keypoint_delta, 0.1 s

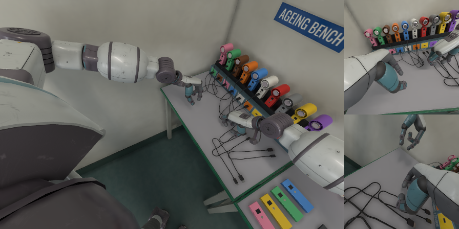R 304 698 388, -5 100 8, -54 -9 84, 11, tips 24 36 133, 26 81 135, 9 54 93. L 125 611 515, 24 94 -25, -77 2 -64, 11, tips 22 -36 153, 23 -81 155, 8 -54 92. Base. Camera 744, 0 82 57, 100 0 0

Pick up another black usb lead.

R499530498t500501500i500500500m500501500 L500500500496500497503500503t500500500i500500500m500500500
